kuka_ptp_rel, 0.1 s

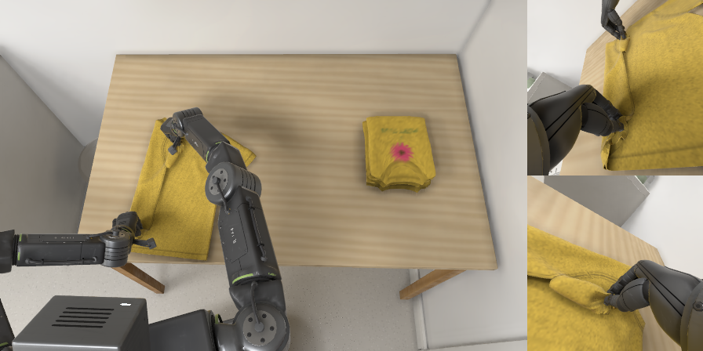R joints 83 7 -128 32 -41 33 150, 700 -95 825, -4 -3 -100, 79 61 -5, 0, tips 15 32 105, 17 45 106, 4 41 106, -10 38 103, -23 39 92. L joints 89 27 -124 118 31 -69 112, 452 59 823, 0 -1 -100, -100 5 0, 0, tips 10 -33 105, 17 -44 106, 6 -45 106, -11 -39 102, -23 -40 91. Torso joints 714. Base. Camera 20 -228 1952, 40 -7 -91, -26 -96 -4

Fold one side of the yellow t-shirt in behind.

R: PTP_REL {A1 0.22, A2 0.29, A3 -0.20, A4 0.71, A5 -0.09, A6 -0.32, A7 0.27}
R: SET_thumb({thumb_x -0.1, thumb_y -0.7, thumb_z 1.7})
R: SET_index({index_x -1.0, index_y 0.3, index_z 0.7})
R: SET_little({little_x -1.1, little_y 1.0, little_z 0.0})
L: PTP_REL {A1 0.01, A2 0.02, A3 0.02, A4 0.28, A5 -0.04, A6 -0.23, A7 0.12}
